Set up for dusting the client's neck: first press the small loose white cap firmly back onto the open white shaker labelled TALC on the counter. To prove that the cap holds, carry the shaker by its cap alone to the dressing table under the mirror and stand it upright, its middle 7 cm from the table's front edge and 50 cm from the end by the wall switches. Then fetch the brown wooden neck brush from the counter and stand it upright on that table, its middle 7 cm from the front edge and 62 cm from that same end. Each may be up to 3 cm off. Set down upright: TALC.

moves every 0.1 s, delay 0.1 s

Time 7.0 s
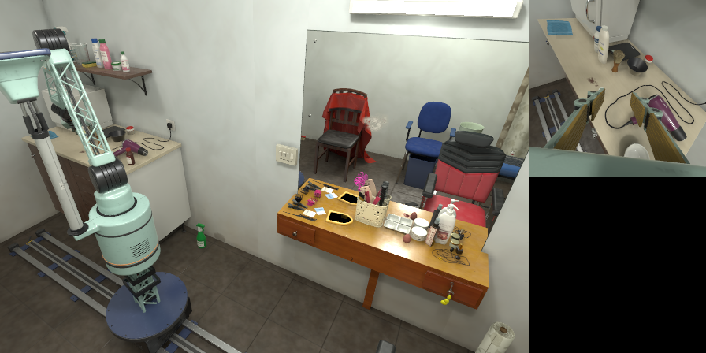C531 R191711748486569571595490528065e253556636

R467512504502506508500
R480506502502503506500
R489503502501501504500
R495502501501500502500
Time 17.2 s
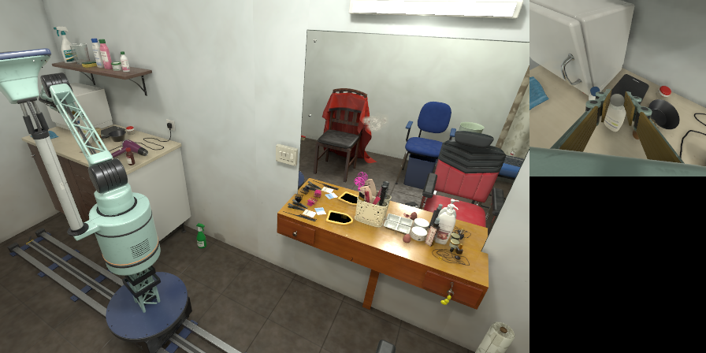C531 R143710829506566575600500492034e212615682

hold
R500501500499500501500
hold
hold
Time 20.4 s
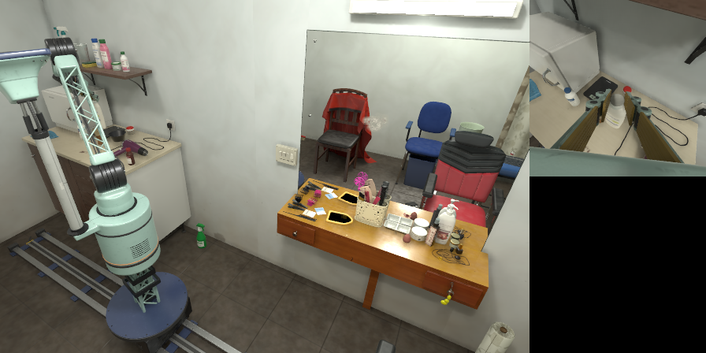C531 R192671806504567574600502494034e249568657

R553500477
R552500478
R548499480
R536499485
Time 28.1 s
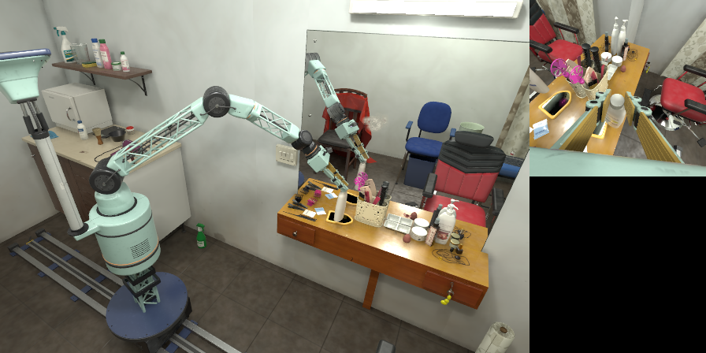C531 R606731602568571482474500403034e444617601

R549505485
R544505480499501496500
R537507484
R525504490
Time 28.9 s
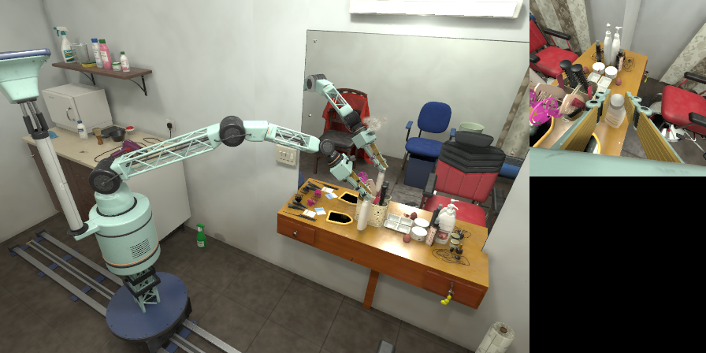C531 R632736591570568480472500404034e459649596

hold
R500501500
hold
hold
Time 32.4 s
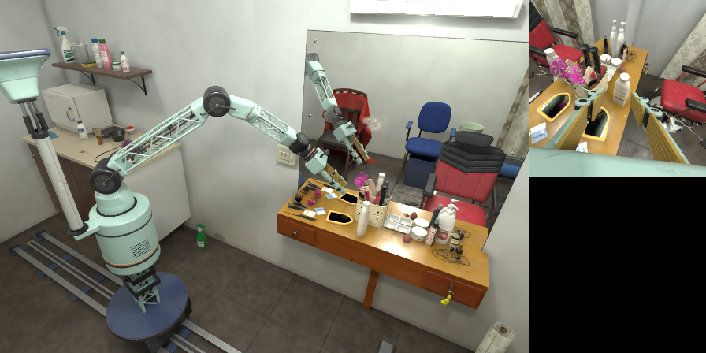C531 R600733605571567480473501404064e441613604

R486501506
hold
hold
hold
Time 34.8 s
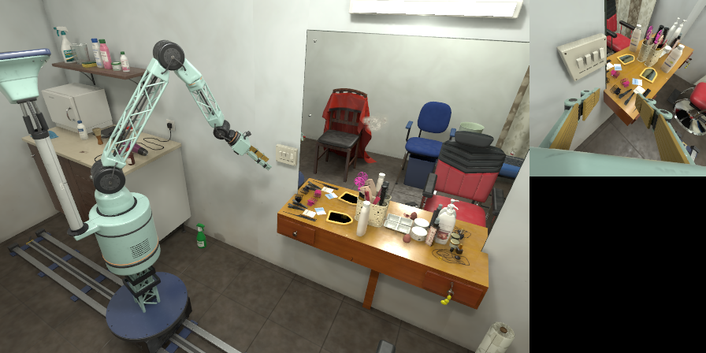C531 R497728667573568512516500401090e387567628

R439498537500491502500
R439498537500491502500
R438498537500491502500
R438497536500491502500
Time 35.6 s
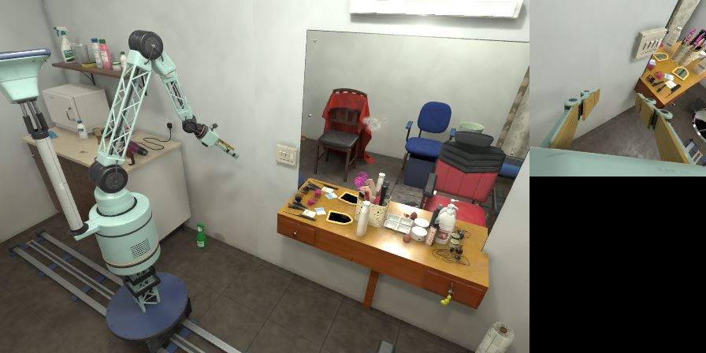C531 R444725697567568529540499408090e359558640

R437497534500490502500
R436496534501489502500
R436497534501489502500
R436498533501489501500
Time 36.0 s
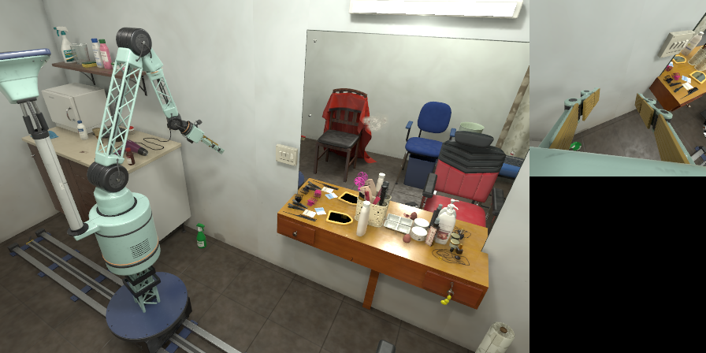C531 R418724711563568537551499414090e344555645

R436497533501489501500
R435496532501489501500
R434496531500488502500
R434497530500488502500
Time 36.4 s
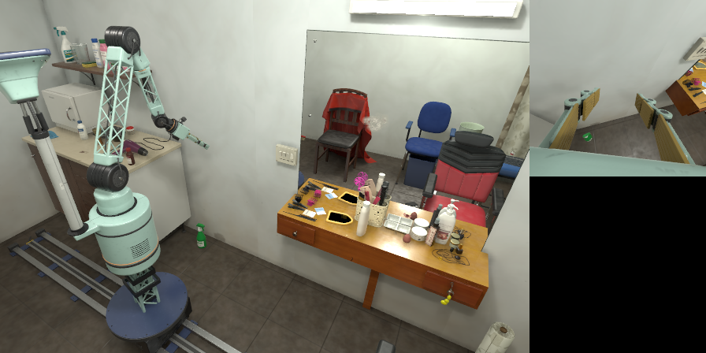C531 R391723725558568545563499422090e329554649

R434497529501488501500
R432497528501488501500
R432496526501487501500
R431496525501487501500
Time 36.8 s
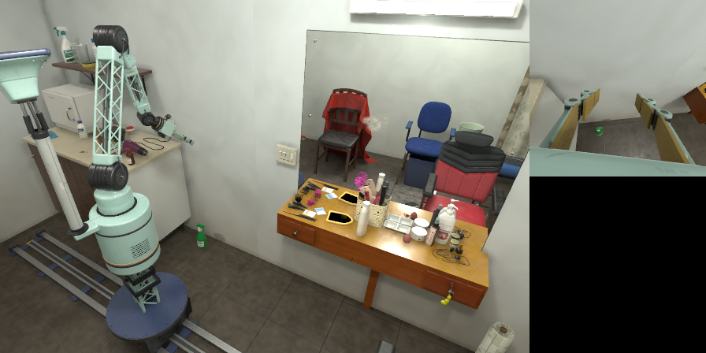C531 R363722736550568553574499432090e315553651

R431497525501487502500
R430497524501488502500
R431497522502488501500
R430498523502489501500
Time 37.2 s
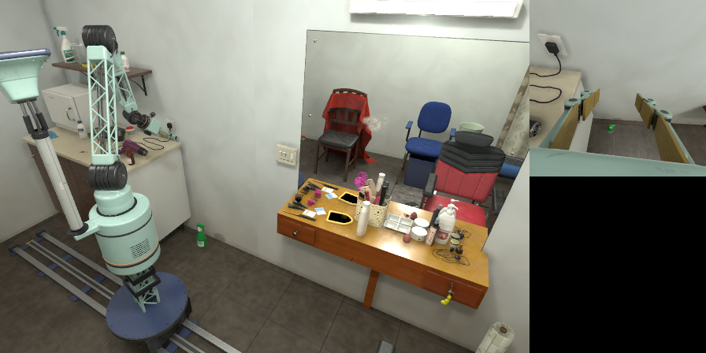C531 R334720746541568561583499444090e301553651

R431498524501490501500
R431498524500491501500
R430498524501492501500
R430498523501493501500
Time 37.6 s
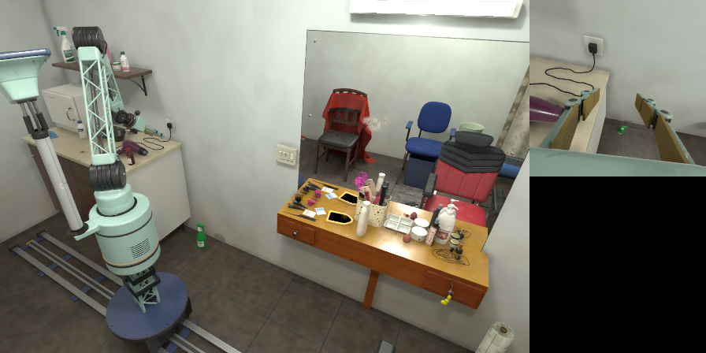C531 R305720755534567566589499455090e287555653

R431499523501493501500
R431499523501494502500
R430500523501495502500
R430500523501496501500
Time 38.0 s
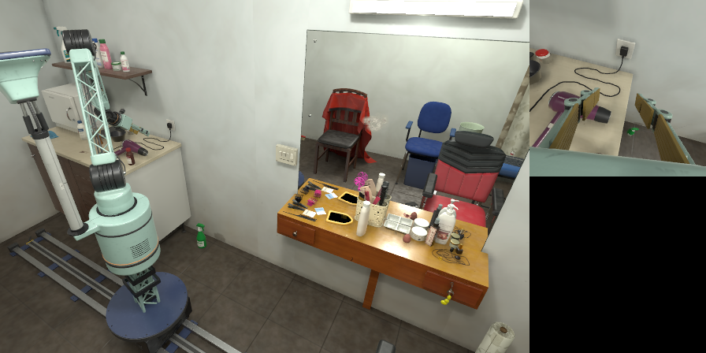C531 R276719764529566569592499462090e273559655

R430500523
R430501523502497501500
R430501523
R431501524
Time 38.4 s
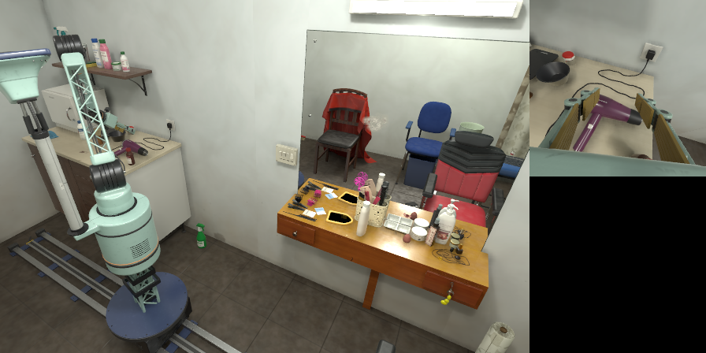C531 R247719774528566570593499464090e258566658

R431501523
R431501523502499501500
R431501523
R433502523
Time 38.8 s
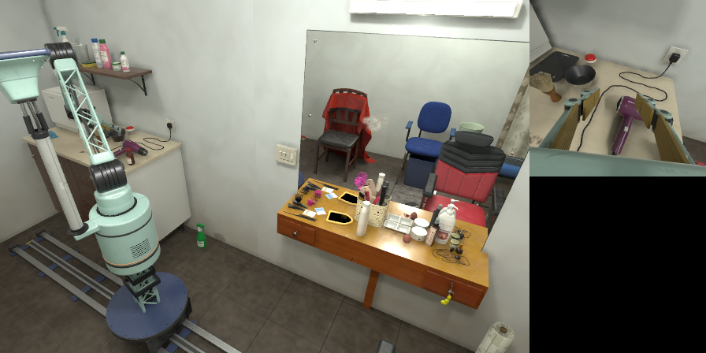C531 R219720783528565570593499464090e242575663

R436503523502498501500
R439503524
R442504525
R446505525
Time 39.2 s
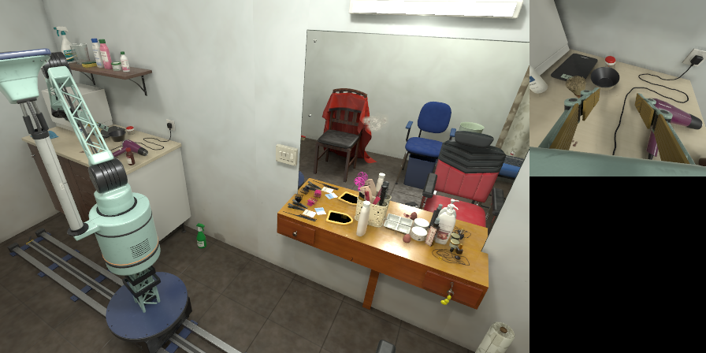C531 R192721793528565570593499464090e227587667

R450506525503498501500
R458506523
R469505519
R480503513502498501500
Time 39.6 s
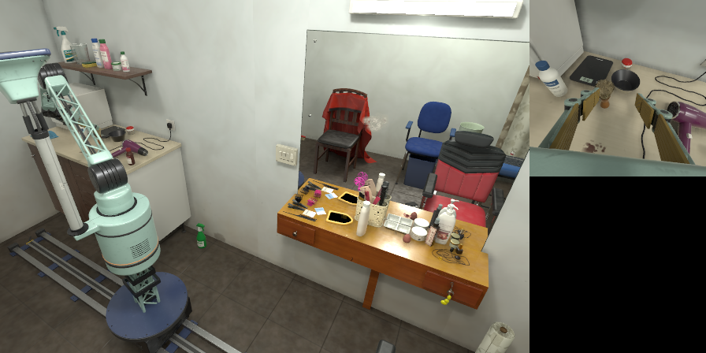C531 R171723802529565571593499463090e215602673

R489502508
R495500505
R497500503
hold
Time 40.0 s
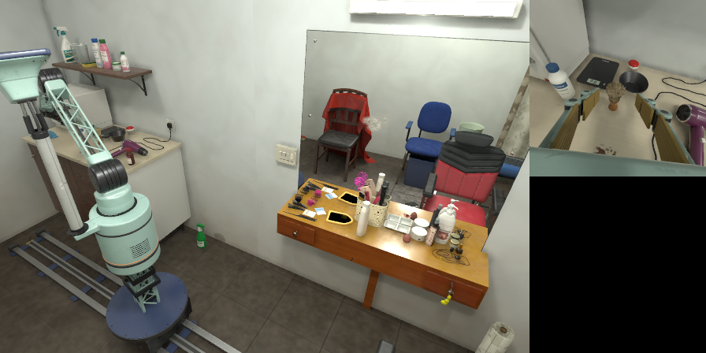C531 R165724806528564572593500464090e212607675

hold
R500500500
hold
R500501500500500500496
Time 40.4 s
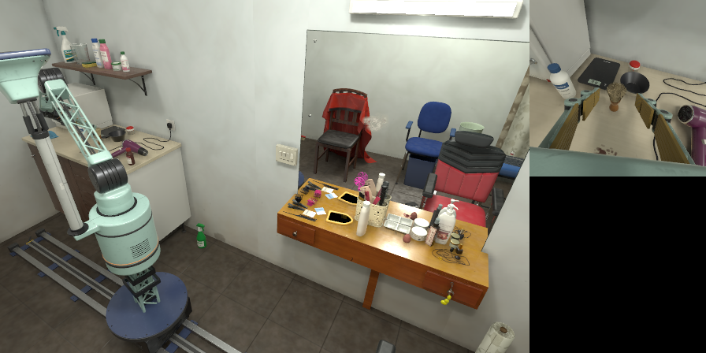C531 R165724807527564572594500465090e212607675

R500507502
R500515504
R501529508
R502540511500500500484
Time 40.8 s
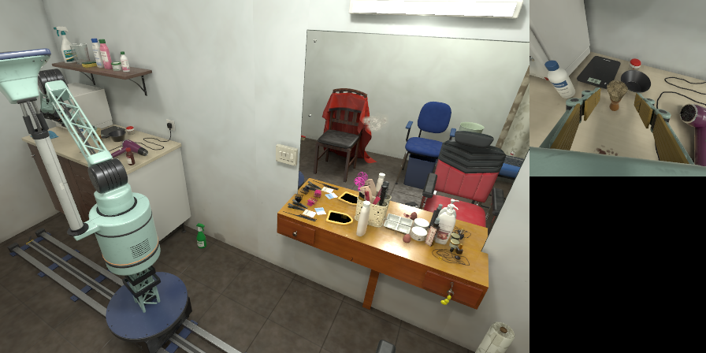C531 R165729808527564572594500465086e211609676

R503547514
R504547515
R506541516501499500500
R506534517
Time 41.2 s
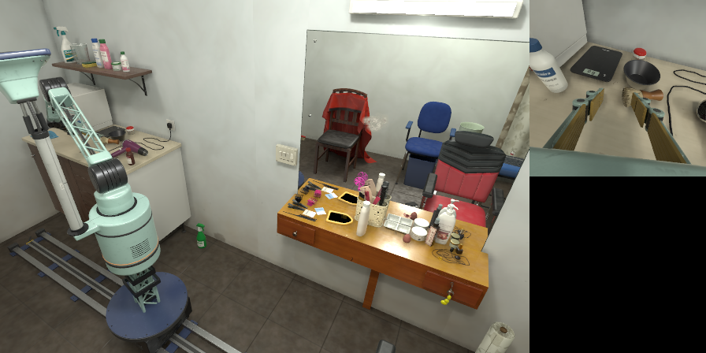C531 R166748814528564572593500464070e208621683

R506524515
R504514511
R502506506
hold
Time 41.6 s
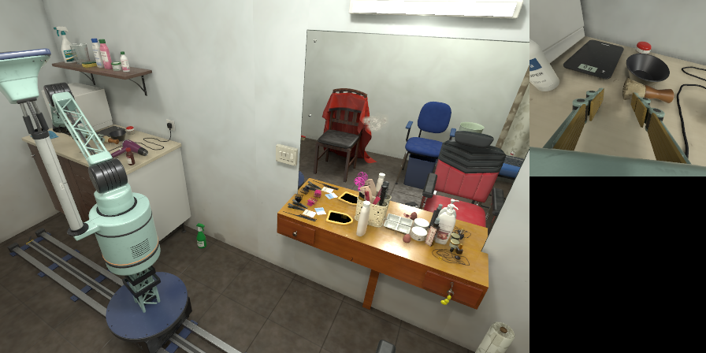C531 R168757819527564572594500465070e207630689

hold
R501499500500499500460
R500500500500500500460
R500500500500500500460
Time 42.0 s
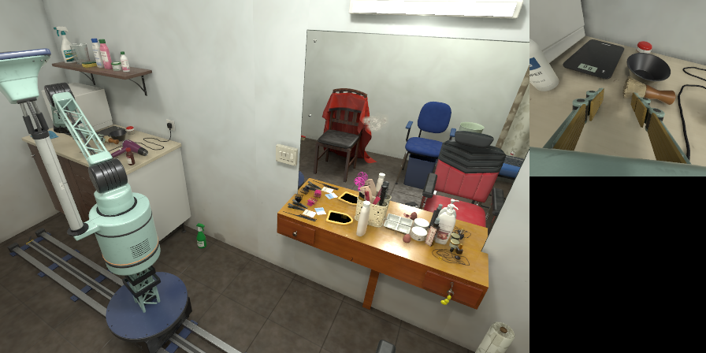C531 R169757819527564572594500465070e207630689

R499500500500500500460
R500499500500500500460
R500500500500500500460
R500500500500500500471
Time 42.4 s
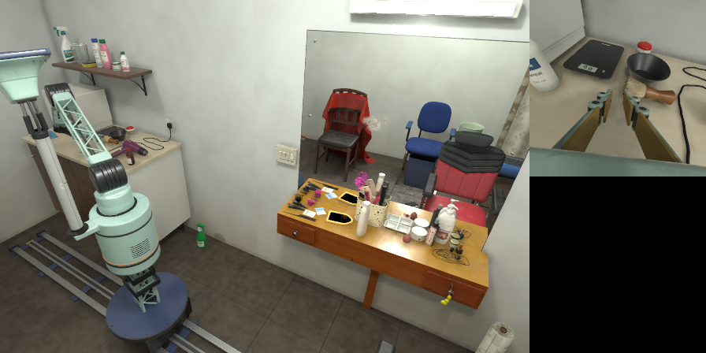C531 R168757819527564572594500465021e207630689

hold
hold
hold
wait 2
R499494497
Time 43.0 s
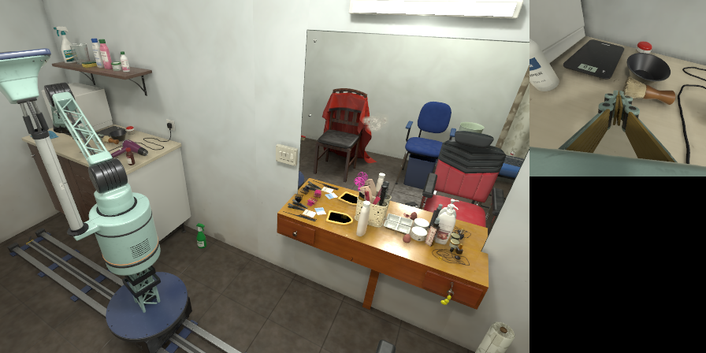C531 R168757819527564572594500465000e207630689

R498487492500500500540
R499474486499498500540
R502467484499495499540
R511468489498490498540
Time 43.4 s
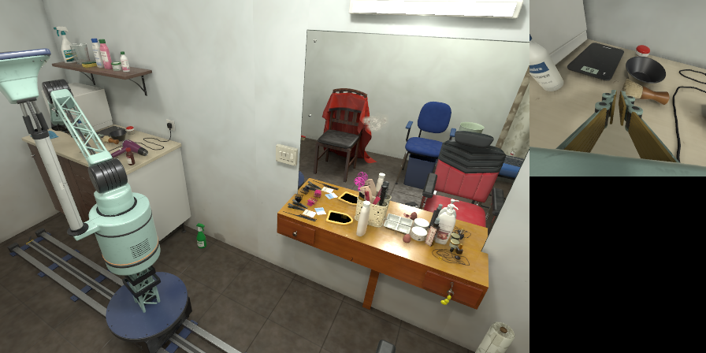C531 R168750816525563573595500467015e208625686

R519479497496487497534
R526491504495485497500
R526497504494483498500
R524501502494482498500
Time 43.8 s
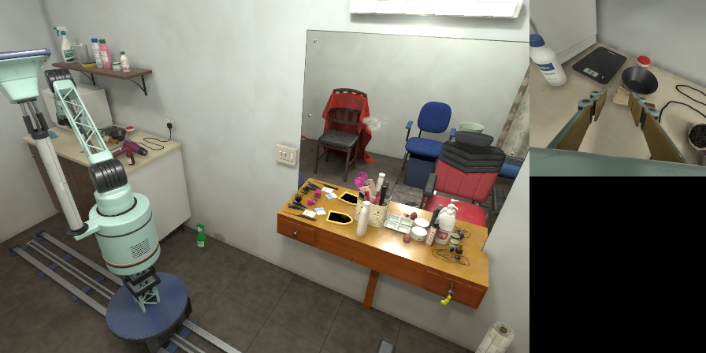C531 R176742814513566574599494487056e219609683

R522502501494482499500
R518503498494482499500
R517503496494483499500
R515503495494483499500
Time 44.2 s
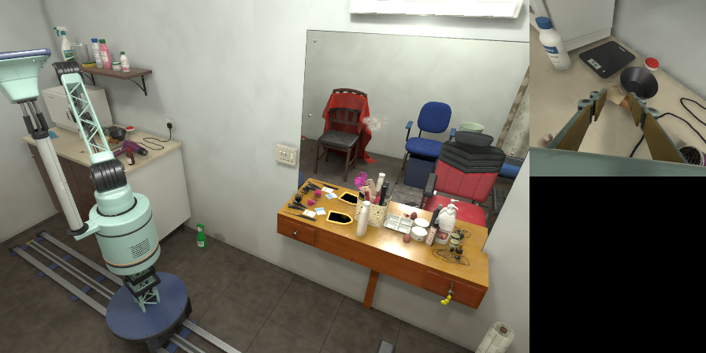C531 R184742814496571571599492514056e232600685

R514504494493482499500
R514504494493482500500
R513502493494482500500
R513503493494482500500
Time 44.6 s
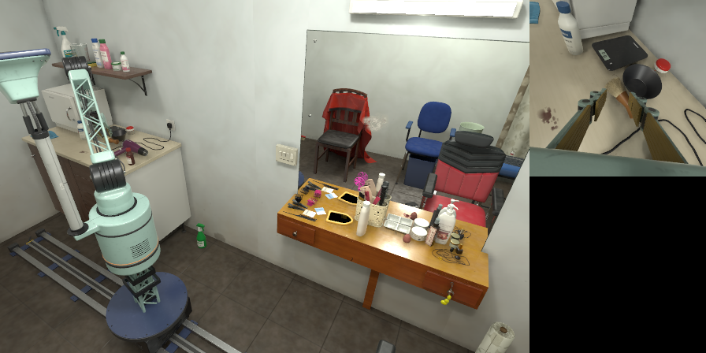C531 R190743812480576562592492539056e244594687

R512503493494482500500
R514503494494482500500
R515503495494482500500
R518502497495482500500
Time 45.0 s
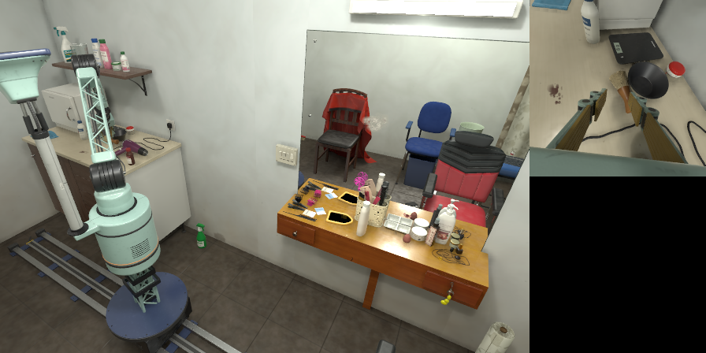C531 R195744809467580549579495562056e255592691

R519501500495482500500
R522500502495482499500
R525501505496482499500
R528500507496483498500
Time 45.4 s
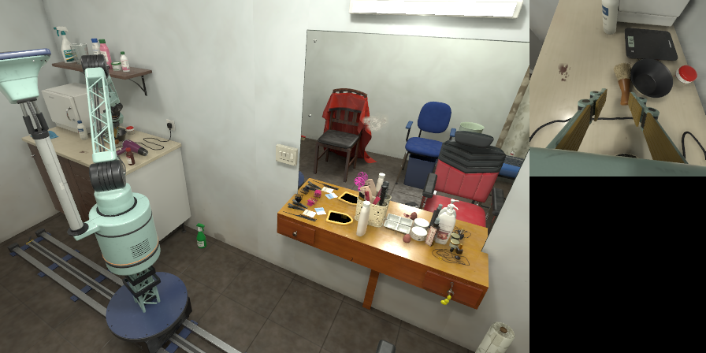C531 R204745808457584534560498580056e265593696

R529501509496484498500
R524501508497488498500
R517500506498492499500
R508500503
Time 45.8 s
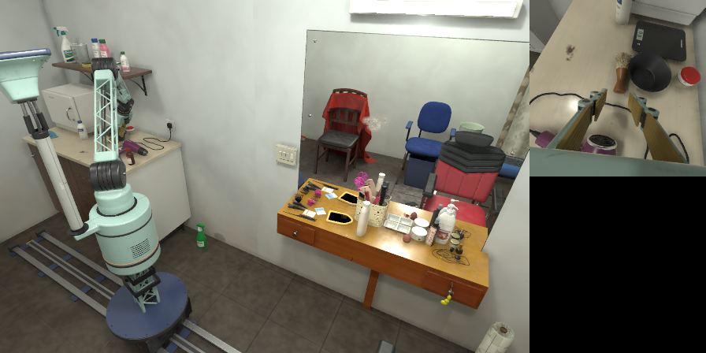C531 R215745811454586521542500591056e275598703

R502501502500499500500
hold
R500499500
hold
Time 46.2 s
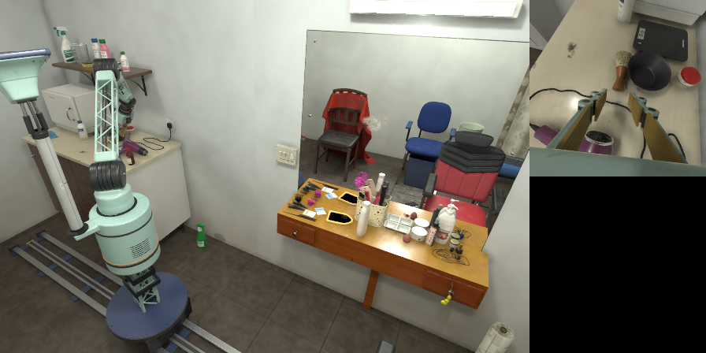C531 R216745812454586520540501592056e276600704

hold
R496507502500501500500
R491514503501502499500
R487521505501503499500
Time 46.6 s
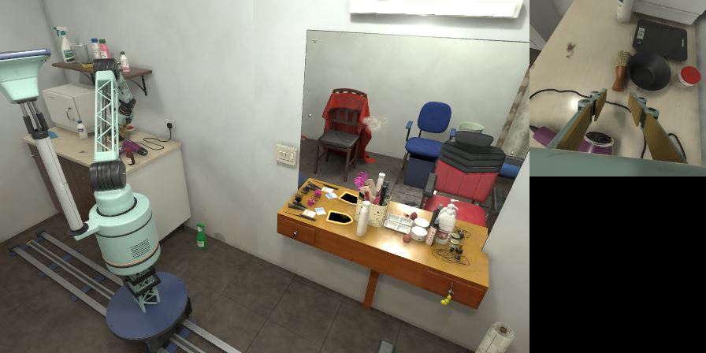C531 R215746812454586520541501591056e276600705

R486523505501503499500
R488522506
R490518505501502500500
R493512503
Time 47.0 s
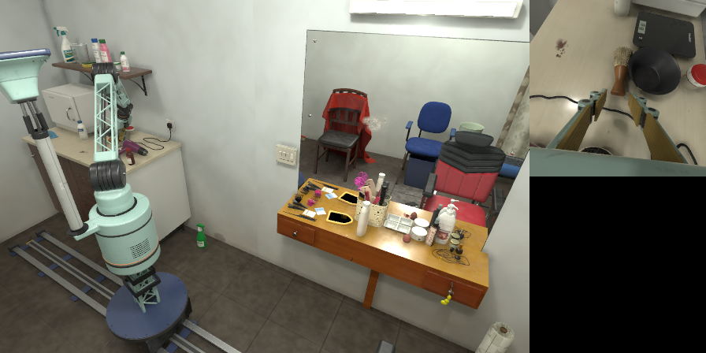C531 R210756815456587522544500590056e271606708

R494510502
R497506502
R499501501
hold
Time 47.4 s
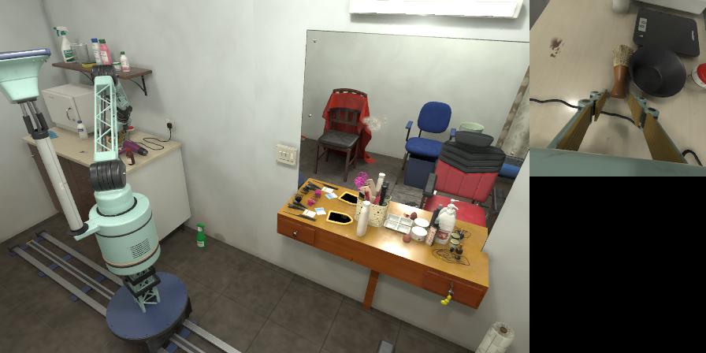C531 R208759815456587523545499589056e269609710

R500500500500500500475
hold
hold
hold
hold
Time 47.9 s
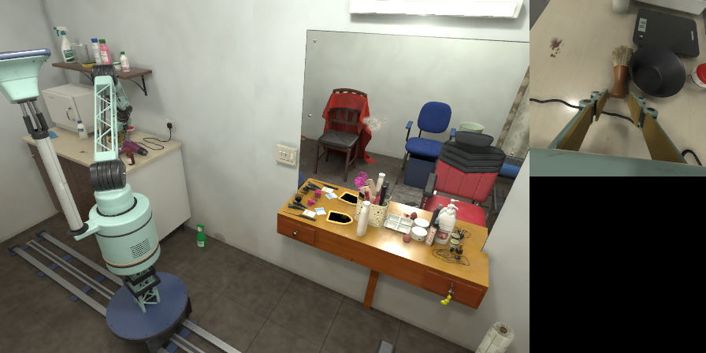C531 R208759815456587523545499589047e269609710

hold
hold
R500500500500500500491
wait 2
R496499494
R492498488
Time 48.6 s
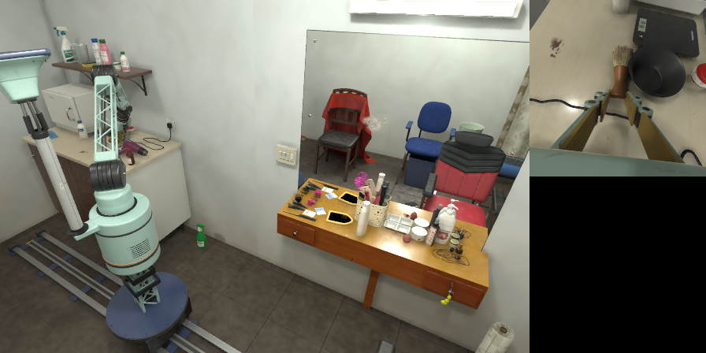C531 R208759815456587523545499589038e269609710

R487497480500502500500
R483497475500504500500
R479497474500507500500
R476498476499509499500
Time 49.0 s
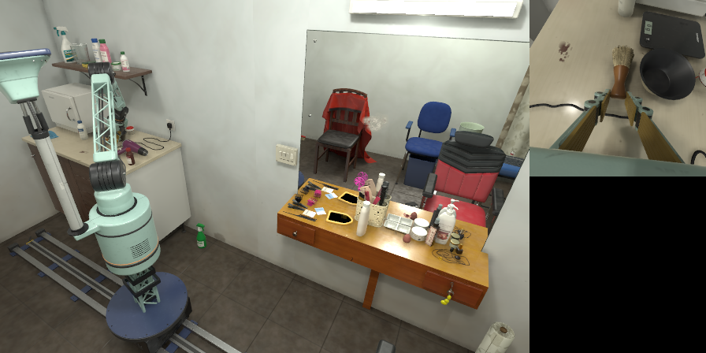C531 R203758808456586525548499588038e266604705

R477500479498511499500
R478501482499512500500
R480500483500512500500
R482501484500512500500
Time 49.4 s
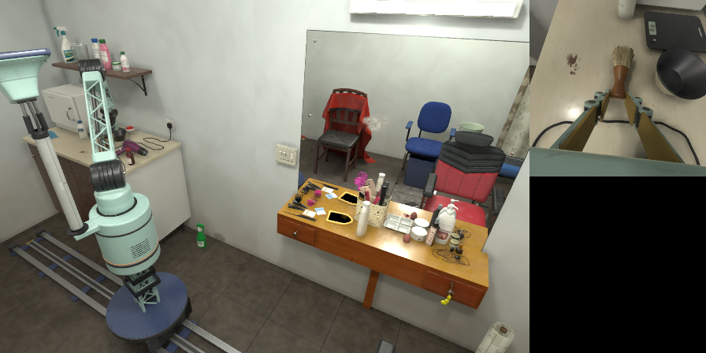C531 R193758799461587531561500579038e257599698

R486503486500509500500
R491504488500505500500
R496502494500502500500
R498501498
